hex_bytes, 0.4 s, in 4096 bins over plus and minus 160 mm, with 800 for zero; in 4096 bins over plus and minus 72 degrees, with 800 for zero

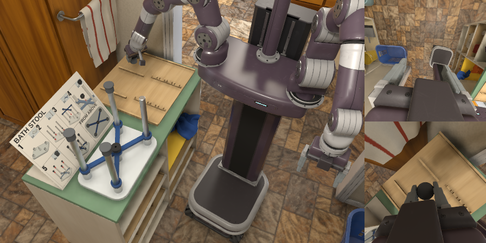R -235 1067 1270, -27 87 41, 84 1 54, 40. L 402 829 478, 3 100 -7, -86 6 52, 94. Base. Camera 2051, 1 78 63, 100 -1 0

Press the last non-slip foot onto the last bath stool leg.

52B64C39D8087E9806FDC800800800800800800000800800800
